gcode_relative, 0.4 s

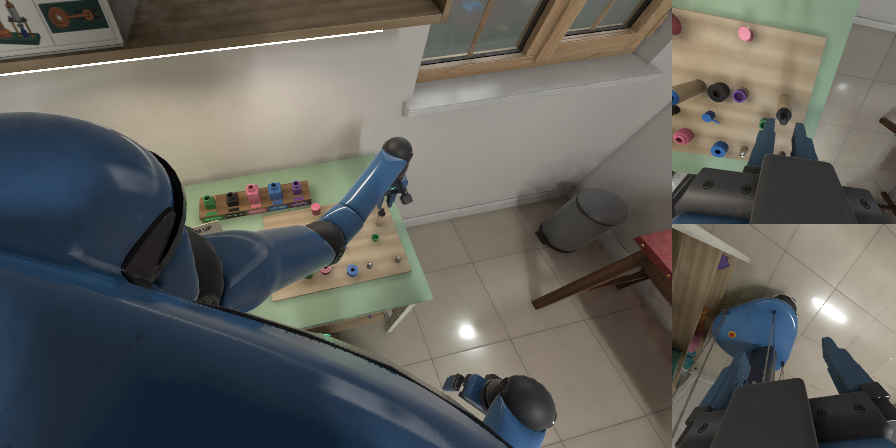R 230 -235 131, 0 0 -100, -8 -100 0, 94. L 620 163 136, -1 0 -100, 67 -75 -1, 24. Base. Head 30 59. Camera 89 34 891, 44 26 -86, 50 -87 0

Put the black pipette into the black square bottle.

T2 G91 G1 X-0.9 Y-0.9 Z-28.9
